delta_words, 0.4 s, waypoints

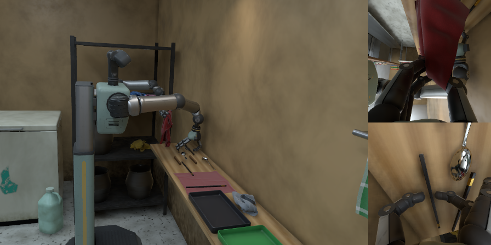R 91 683 2068, -14 99 3, -98 -13 -14, 17, tips 0 -18 129, 23 102 129, 0 17 131, -23 102 129. L -93 461 2171, 30 57 -77, 94 -2 35, 0, tips 0 4 144, 23 3 145, 0 -11 150, -23 1 145. Base. Camera 691, 1 23 97, 100 -6 0

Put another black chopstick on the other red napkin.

R left 6 up 44 near 7 tipaway 0 open 1t500500500i500500500m500500500r500500500 L left 9 down 14 near 10 tipaway 1 cw 1t500492496i500500500m500514495r500500500
